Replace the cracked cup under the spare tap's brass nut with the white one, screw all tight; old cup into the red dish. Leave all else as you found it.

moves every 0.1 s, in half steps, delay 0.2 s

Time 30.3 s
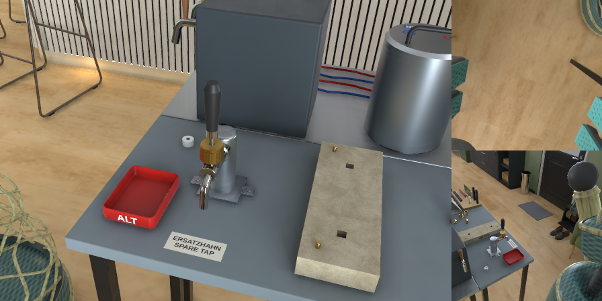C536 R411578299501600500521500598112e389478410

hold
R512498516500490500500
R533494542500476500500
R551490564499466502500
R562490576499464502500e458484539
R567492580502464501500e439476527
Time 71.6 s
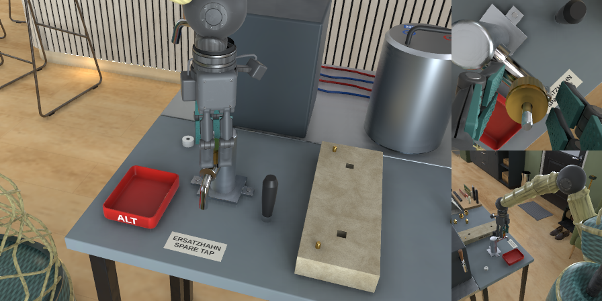C536 R498611408500600501515501401056e399484411

hold
R500500500
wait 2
R499500497
hold
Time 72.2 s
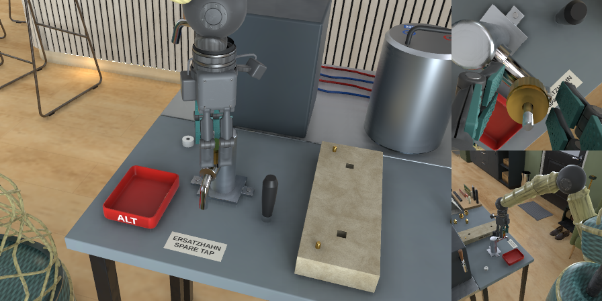C536 R498611408500600501516501401056e399484411

R500500500
hold
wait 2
R498498499500500500460
R498500499500500500460
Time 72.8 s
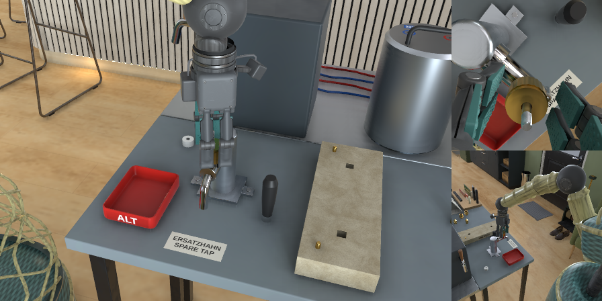C536 R498611408500600501516501401056e399484411

R498500499500500500460
R499500502500500500490
R499500502500476500490
R499500502500432500490e500498439
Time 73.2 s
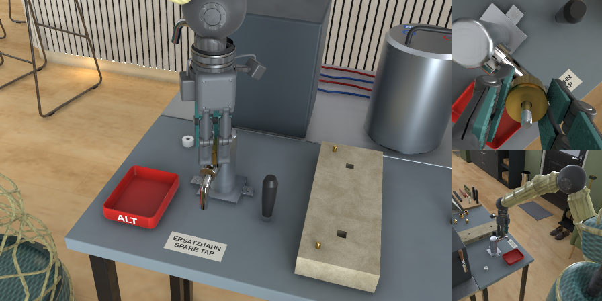C536 R498611408500600501516501401037e399483411

R499500502500400500500e502500408
R499500502500390500500
R499500502500388500500e505512397
R501500503502388501500
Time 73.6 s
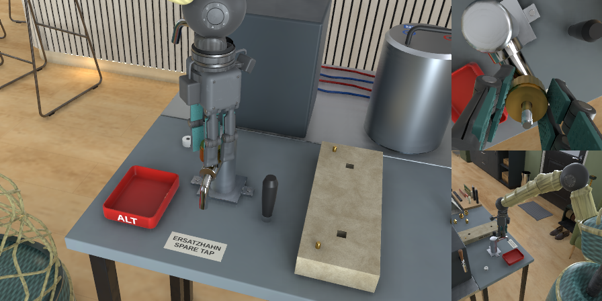C536 R498611408500600500555500417037e399483401

R501500503502390501500e508524396
R501500503502390501500
R501500503501388503500e513536399
R501500503501388503500
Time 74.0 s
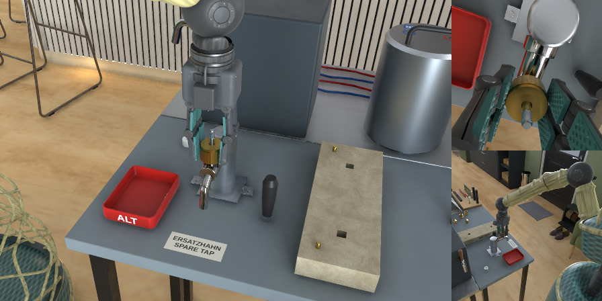C536 R497611408500600499599499485036e400486380

R501500503501390503500e514546408
R503500503501390503500
R503500503501390503500
R503500503501388503500e517552426
